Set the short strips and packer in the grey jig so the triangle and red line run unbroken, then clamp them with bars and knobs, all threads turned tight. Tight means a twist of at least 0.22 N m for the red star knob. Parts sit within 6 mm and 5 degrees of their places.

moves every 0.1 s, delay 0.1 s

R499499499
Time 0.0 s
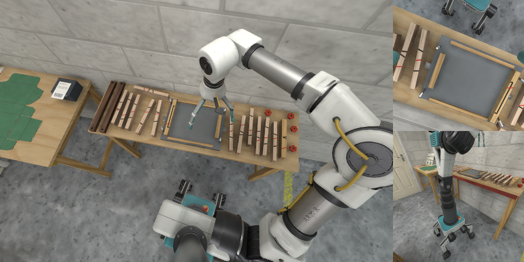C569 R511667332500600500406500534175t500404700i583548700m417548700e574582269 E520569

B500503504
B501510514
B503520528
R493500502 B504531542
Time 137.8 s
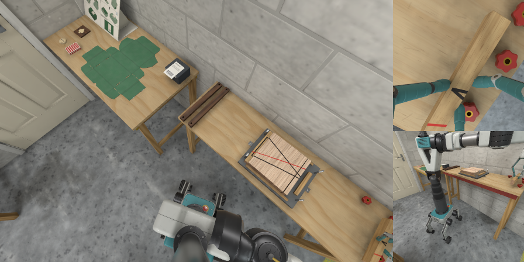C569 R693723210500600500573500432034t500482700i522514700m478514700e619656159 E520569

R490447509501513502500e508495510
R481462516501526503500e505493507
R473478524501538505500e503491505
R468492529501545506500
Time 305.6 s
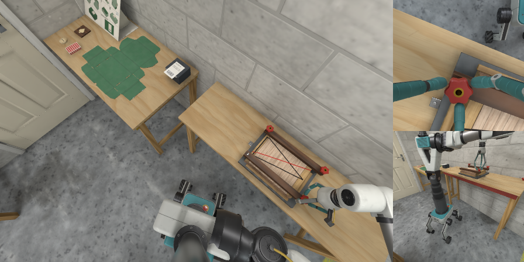C569 R618720253500600500435500576038t500474699i523514699m479514699e623647165 E520569

R499499499500435500500m498500500e499504498
R498498499500431500500
R498498500500429499500
R498499500500429499500
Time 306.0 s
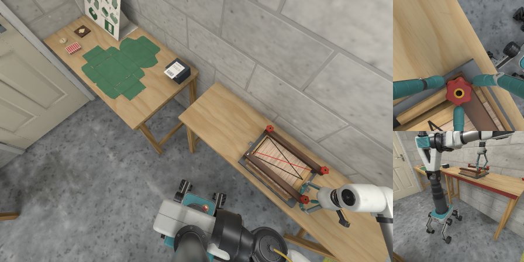C569 R618720253500600500400500505046t500471699i526514699m475515699e623648165 E520569

R498499500500429500500e499503498
R499499500500430500500
R499499500500430500500
R499498500500430500500e499501497
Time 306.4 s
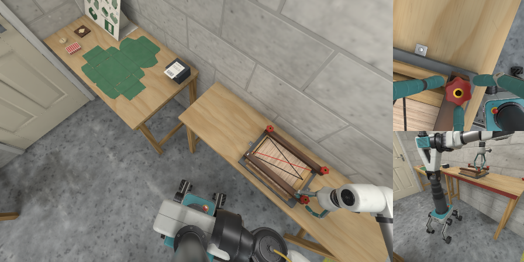C569 R617720253500600500424500435046t500471699i526514699m475515699e623649165 E520569

R498498499500429500500
R498498499500429500500e499504498
R499499499500429500500
R499499500500430500500
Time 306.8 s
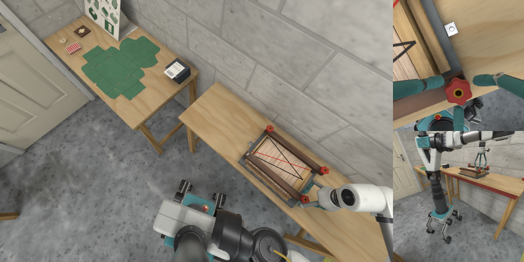C569 R617720253500600500500500400046t500471699i526514699m475515699e623649165 E520569

R499499500500430500500e499502498
R498499500500430500500
R498498500500429500500
R498498499500429500500e498502497
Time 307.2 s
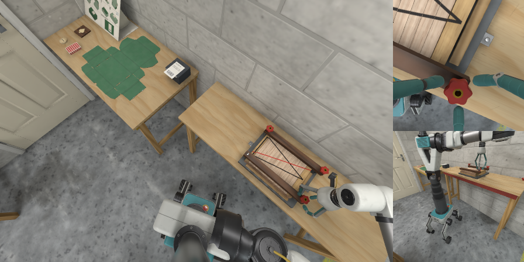C569 R618720253500600500575500434046t500471699i526514699m475515699e623650165 E520569

R498498499500429500500
R499499499500430500500
R499499500500430500500e499504497
R499499500500430500500
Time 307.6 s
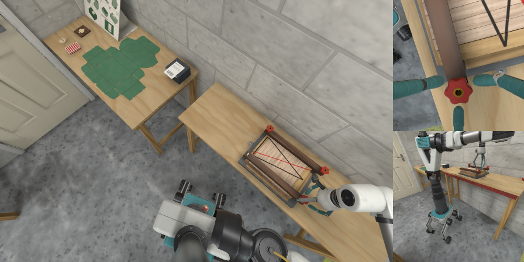C569 R617720253500600500599500514046t500471699i526514699m475515699e623650165 E520569

R499499500500429500500
R498499500500433500500
R498498500500453500500
R498498500500476500500
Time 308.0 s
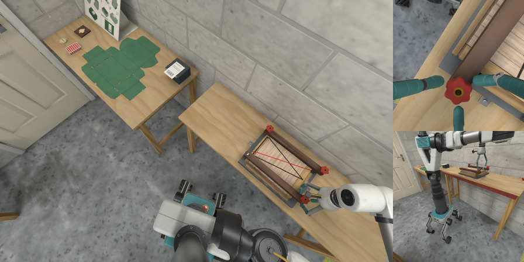C569 R618720253500600500555500583046t500471699i526514699m475515699e623651165 E520569

hold
hold
R499499499
hold
Rt500501500i498499500m502499500
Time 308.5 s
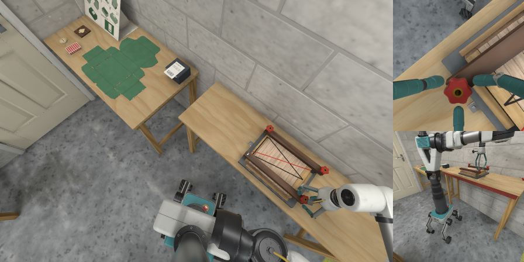C569 R617720253500600500536500593046t500471699i526514699m475515699e623651165 E520569

Rt500504500i496498500m504498500
Ri496498500m504498500
R498499500500501500500t500503500i496498500m504498500
Rt500503500i496498500m504498500
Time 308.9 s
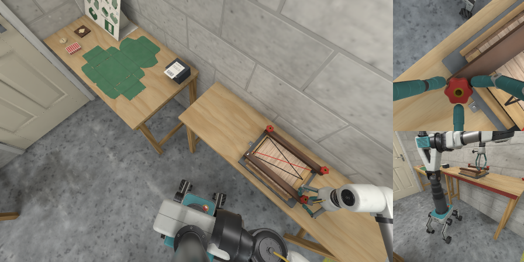C569 R618720253500600500537500593037t500475699i522512699m479513699e623651165 E520569

R498499500500502500500t500503501i496498500m499500500
R499499500500503500500t500499501i500501500m499500500
R499499499500507500500t500514496i481489493m521488493e498503497
R499499499500514500500t500528489i465479484m537478484
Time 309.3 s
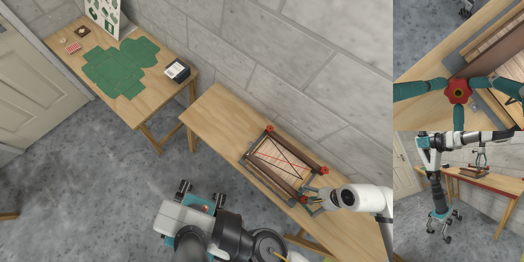C569 R617720253500600500539500592036t500476700i520512700m478513700e623651165 E520569

R499498499500533500500t500526490i467481485m533480485
R498498500500552500500t500529489i461478481m537478482
R498498500500565500500i460478481e499500498
R498498500500569500500
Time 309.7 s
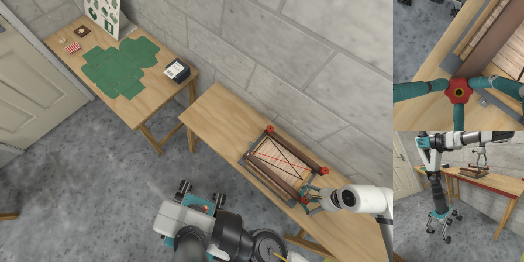C569 R617720253500600500574500567030t500479698i519511699m482511699e623651164 E520569

R498498501500570500500
R498498501500571500500
R499498501500571500500e499499499
R499498500500571500500t500532487i457475477m542476478
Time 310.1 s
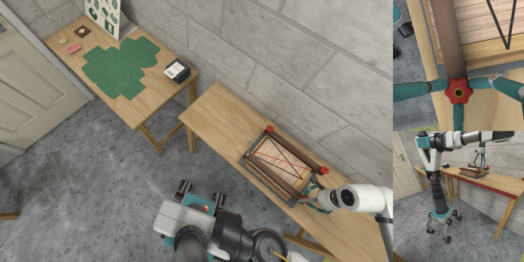C569 R617721253500600500600500499030t500479698i519511699m481511699e623651165 E520569

R499498500500571500500t500537484i452472473m547474474
R499498500500571500500t500541481i448470468m551471469e498499498
R499498500500571500500
R500498500500571500500t500539482i448469468
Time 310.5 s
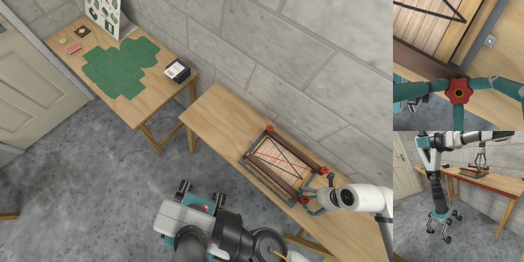C569 R617721253500600500564500423030t500479698i519511699m481511699e623650165 E520569

R500498500500571499500m552471469
R500498499500571499500e498498497
R500498499500571500500
R500498499501571500500
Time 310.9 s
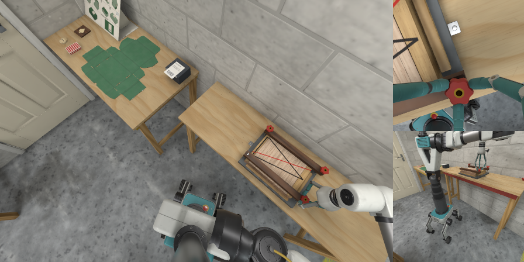C569 R617721253500600500484500401029t500480698i519511699m481511699e623649165 E520569

R499498499501571500500e497499497
R499498499500571499500
R499498499500571500500i448468468m552472470
R499498499500571500500t500532487i455472475m544477477
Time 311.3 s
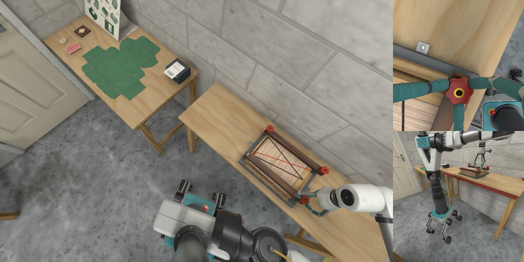C569 R617721253500600500415500448029t500480697i519511699m482511699e623649165 E520569

R499498499500571500500t500531488i457474477m542477478e498498498
R499498499500571499500t500527490i461477480m537480482
R498498499500571499500t500531487i456474476m542477478
R498498499500567499500t500527490i460477480m537480482e498497496
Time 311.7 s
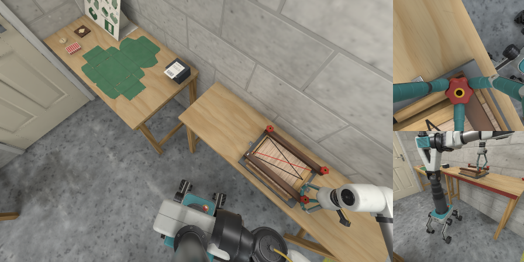C569 R618721253500600500409500541030t500479698i520511699m482512699e623647165 E520569

R498498499500547500500
R498498499500524500500t500529489i458476479m539478481
R498498499500508500500t500527490i460477480m537480482
hold
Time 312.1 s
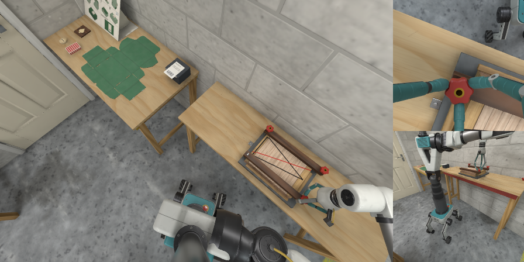C569 R617721253500600500441500581030t500479698i520511699m482511699e622647164 E520569

Rt500529489i458476478m540478480
Rt500524491i465480484m533482485
Rt500508497i488493496m512494496
R498498499500499500500t500499500i501500500m499500500
R498498499500497500500t500499500i501501500m499501500
R498498499500495499500t500499500i501501500m499501500
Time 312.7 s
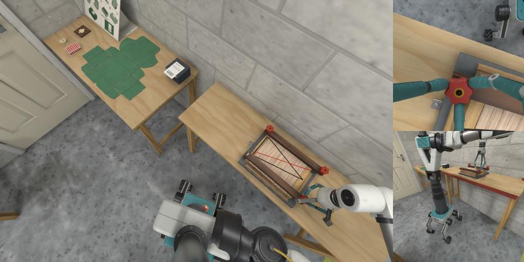C569 R617721253500600500441500581034t500477698i521511699m480512699e622647164 E520569

R498498500500490499500t500498500i502501500m499501500
R498498500500481500500t500497500i503501500m499501500
R499499500500463500500t500498500i502501500m499501500e499502499
R499499500500446500500t500500501i502501500m498501500
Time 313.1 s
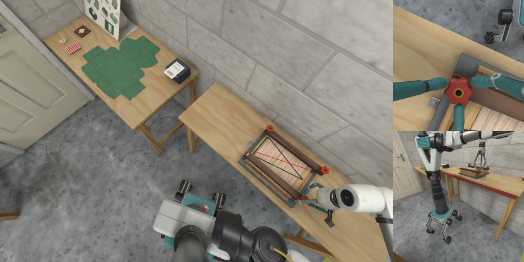C569 R617721253500600500433500574038t500475698i523513699m478514699e622647164 E520569

R499499500500435499500t500499501m497501500
R499498500500431499500t500498501i501501500e499503498
R498498499500430500500
R498498499500429500500t500498500
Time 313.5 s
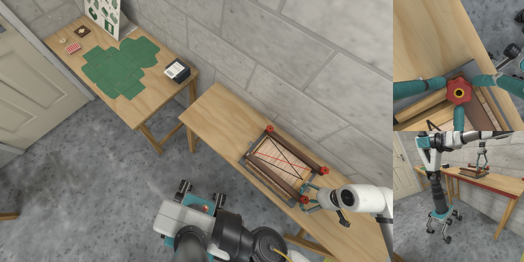C569 R617720253500600500401500512043t500473699i525514699m476515699e623648164 E520569

R499499499500429500500e499504499
R499499500500429499500t500499500
R499499500500430499500
R498499500500430500500
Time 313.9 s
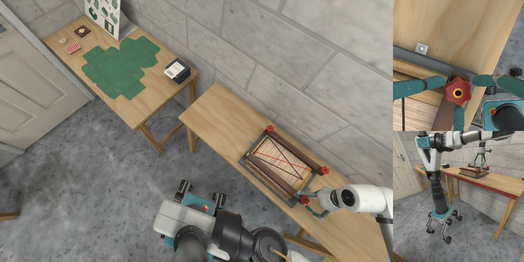C569 R618720253500600500426500432045t500471699i525514699m475515699e623649165 E520569

R498499500500429500500e499503498
R499498500500429500500
R499498500500429500500
R499498499500430500500e498501496
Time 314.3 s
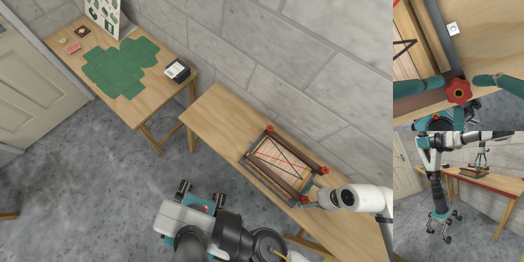C569 R617721253500600500503500400045t500471699i525514699m475515699e623650165 E520569

R498499499500430500500
R499499499500429500500e499503498
R499499500500429500500
R499498500500429500500
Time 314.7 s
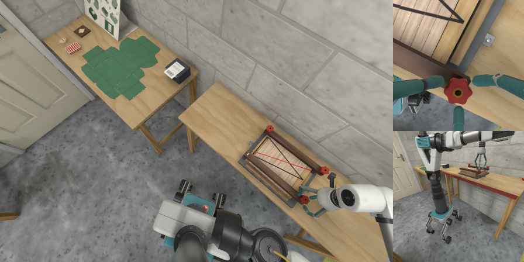C569 R618721253500600500584500446045t500471699i525514699m475515699e623651165 E520569

R498499500500430500500e499503498
R498499500500430500500
R498499500500429500500
R498498499500429500500e498502497
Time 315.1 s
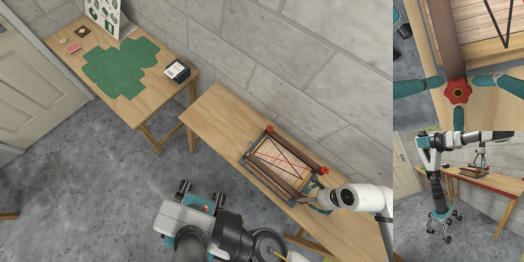C569 R618721253500600500598500517045t500471699i525514699m475515699e623651165 E520569

R498498499500429500500
R499498499500433500500
R499499500500453500500
hold
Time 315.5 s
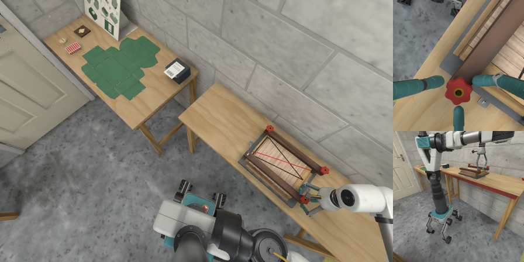C569 R617720253500600500544500590045t500471699i525514699m475515699e623651165 E520569

hold
hold
hold
Rt500502500i498499500m502498500
Rt500504500i496498500m504497500
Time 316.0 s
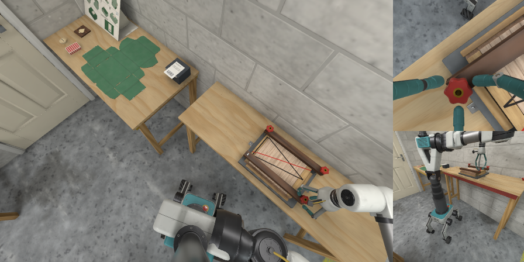C569 R617720253500600500533500594045t500471699i525514699m475515699e623651165 E520569

Ri496498500
R499499500500501500500t500504500i496498500m504498500
R499499500500502500500t500504500i496498500m504498500
R499499500500503500500t500499500i496498500m504498500
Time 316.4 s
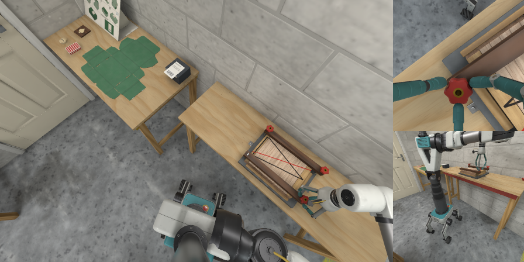C569 R617720253500600500534500594035t500475699i521512700m480512699e623651165 E520569

R498499500500507500500t500507498i491495497m509495497
R498499499500514500500t500525491i470483487m529483487e498502496
R498499499500532500500t500540483i453474474m546473474
R499498499500550499500t500543481i447472469m551469469
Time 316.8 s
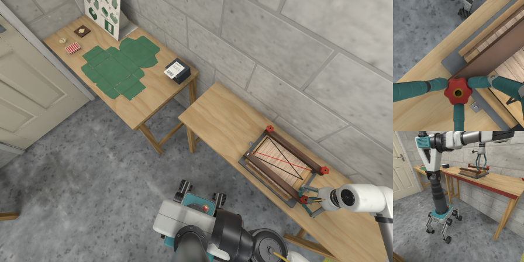C569 R617721253500600500545500590031t500478698i520509699m482512699e623651165 E520569

R499498500500562499500t500538484i450475472m547469472e499499498
R499498500500567500500t500530490i457481480m537473480
R499498500501568500500t500530489i456482480m537472480
R499498500501568500500t500534486i452480475m542470475e497499496
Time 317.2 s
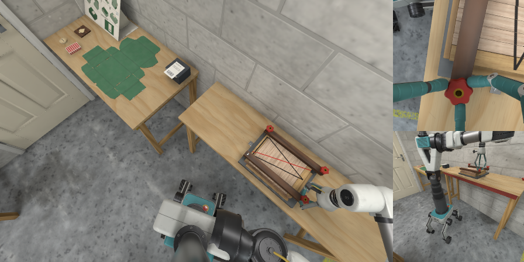C569 R617721253500600500596500527030t500478698i520508699m483512699e623651165 E520569

R499498500500568500500t500529490i459484482m535474482
R499498500500568500500m535474481
R499498500500568500500t500528490e499499498
R499498499500568500500
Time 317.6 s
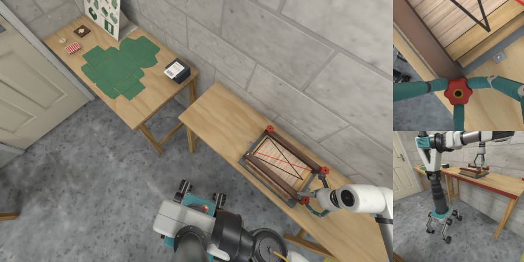C569 R617720253500600500585500447030t500478698i519510699m481511699e623650164 E520569

R499498499500568500500m537475481
R498498499500568500500e498497496
R498498500500568500500
R498498499501568500500e497499496
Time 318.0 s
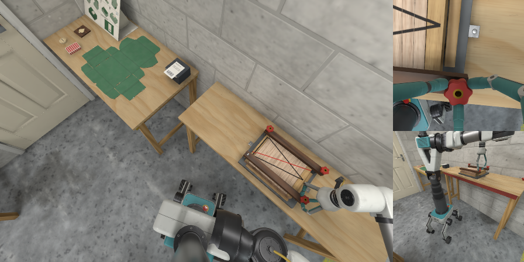C569 R617721253500600500519500402030t500478698i518510699m481511699e623649164 E520569

R498498500500568500500
R498498500500568500500
R498498500500568500500i460484481e499499499
R498498500500568500500
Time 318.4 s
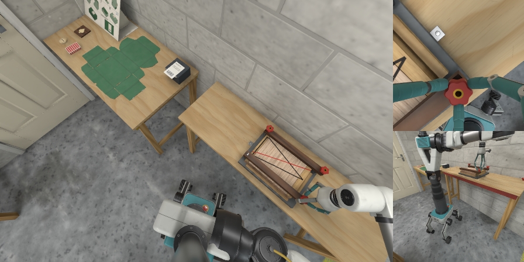C569 R617721253500600500449500414030t500478698i518510699m481511699e623649165 E520569

R498498500501568499500t500532488i455481477m542471476
R498498500500568500500t500536485i450478473m546469472e498498497
R498498500500568500500t500540483i446476469m551466468
R499498500500565500500
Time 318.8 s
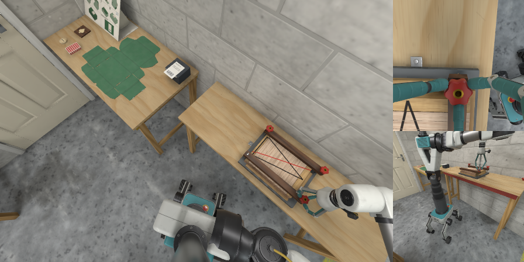C569 R617721253500600500401500489029t500479697i518510699m481511699e622648165 E520569

R499498500500546499500
Rm550467468
hold
hold
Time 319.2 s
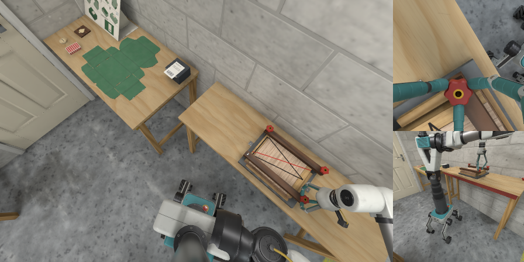C569 R617721253500600500404500529029t500479697i518510699m481511699e622647165 E520569

R499497501500500500500
hold
Ri446477469m551466468
Rt500530489i458481479m540473478
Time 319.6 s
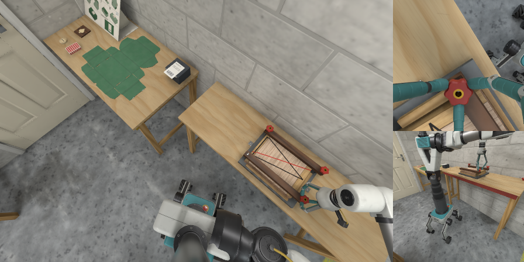C569 R617721253500600500404500529029t500479697i518510699m481511699e622647165 E520569

Rt500511497i484493495m515490495
Rt500499500i500500501m499500500
Rt500499500i501501500m499501500
R499498500t500499500m499500500
Rt500499500i500501499m499500500
Rm499500500
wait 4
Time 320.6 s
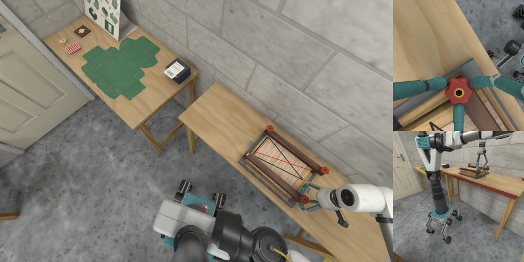C569 R617721253500600500404500529037t500475698i522512699m479513699e623647165 E520569

R498497500
R498496500t500501500
R498493500t500502500
R500490499
R505483498t500502499e498502497
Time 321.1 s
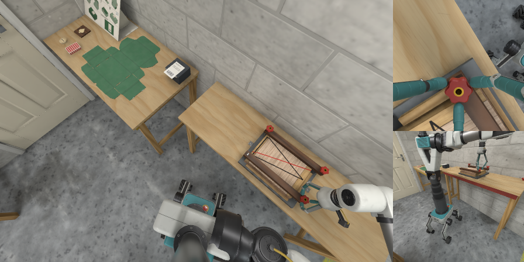C569 R617719253500600500404500529036t500475698i522512699m479513699e623647165 E520569

R513478497e497502494
R530481493501500499500t500498500i502501500m498501500e493501490
R546489489501499499500t500496501i503502500m497501500e491498488
R557495487501499499500t500496502e491498487
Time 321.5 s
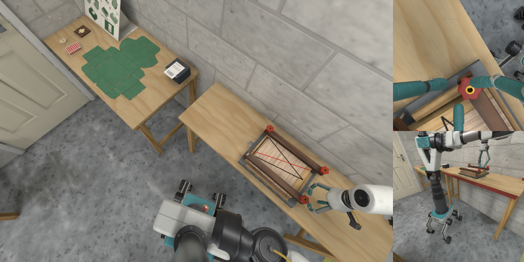C569 R627713251500600501404500529039t500475698i523513699m477513699e621648162 E520569

R561498486501499499500e494498492
R562499486501499498500t500499501i501500501m499501500e497500496
R562499486t500499500e500501499
R562499486501499498500e502501502
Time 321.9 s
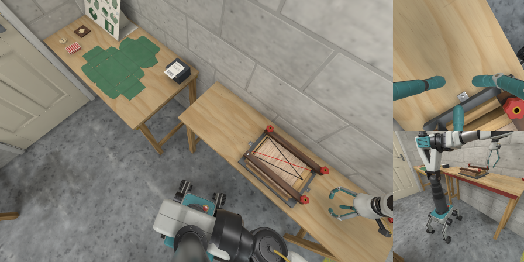C569 R646713247501600502404500527043t500472699i525514699m476514699e620647161 E520569

R561499486501499498500e505503506
R561499486501499497500
R561498486501499497500
R561498486
